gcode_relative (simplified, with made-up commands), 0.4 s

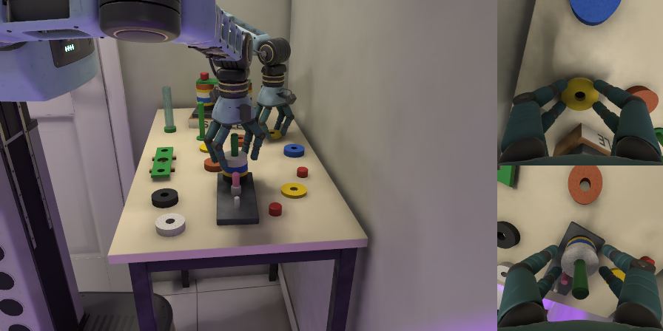R 433 -35 75, 0 0 -100, 83 56 0, 59, tips 19 -37 131, 19 38 131, -19 37 131, -19 -38 131. L 528 249 23, 0 0 -100, -84 -54 0, 35, tips 18 26 130, 19 -25 130, -19 -30 130, -19 27 131. Base. Camera 467 -795 424, -1 90 -44, 100 1 0

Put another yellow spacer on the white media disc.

T1 G91 G1 X-0.2 Y0.0 Z32.3 A0.0 B0.0 C0.0 S58.6
T2 G91 G1 X-21.9 Y-62.5 Z41.9 A0.0 B0.0 C0.0 S20.5
T2 M100 (index) 0.0 -1.5 0.2
